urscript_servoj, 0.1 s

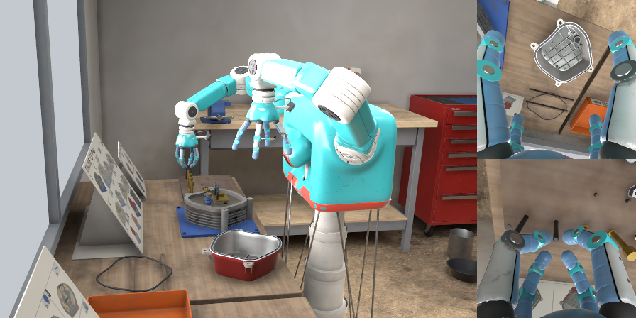R joints 88 82 -99 102 101 -69 -21, 444 -408 913, -2 0 -100, 56 83 -1, 21, tips 0 -17 123, 18 0 123, 0 17 123, -18 0 123. L joints 116 81 -76 128 -53 94 -132, 299 240 1140, -1 1 -100, -90 43 1, 126, tips 0 73 123, 73 0 123, 0 -73 123, -73 0 123. Torso joints 428. Base. Camera 601 1528 1469, -18 -95 -26, -98 17 3
servoj([1.5390, 1.4269, -1.7258, 1.7857, 1.7574, -1.2057, -0.3729]) # right
rq_move(212) # right
set_thumb([0.000, -0.017, 0.123]) # right
set_index([0.018, 0.000, 0.123]) # right
set_middle([0.000, 0.017, 0.123]) # right
set_ring([-0.018, 0.000, 0.123]) # right
servoj([2.0168, 1.4120, -1.3309, 2.2414, -0.9228, 1.6333, -2.3074]) # left
rq_move(0) # left
set_thumb([0.000, 0.073, 0.123]) # left
set_index([0.073, 0.000, 0.123]) # left
set_middle([0.000, -0.073, 0.123]) # left
set_ring([-0.073, 0.000, 0.123]) # left
set_torso([0.428])
set_base([0.000, 0.000, 0.0000])

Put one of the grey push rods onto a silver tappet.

servoj([1.5057, 1.4110, -1.7320, 1.7828, 1.7345, -1.1712, -0.3619]) # right
rq_move(239) # right
set_thumb([0.000, -0.010, 0.120]) # right
set_index([0.007, 0.000, 0.118]) # right
set_middle([0.000, 0.006, 0.118]) # right
set_ring([-0.007, 0.000, 0.118]) # right
servoj([2.0167, 1.4130, -1.3306, 2.2421, -0.9225, 1.6334, -2.3076]) # left
set_base([0.000, 0.000, -0.0003])
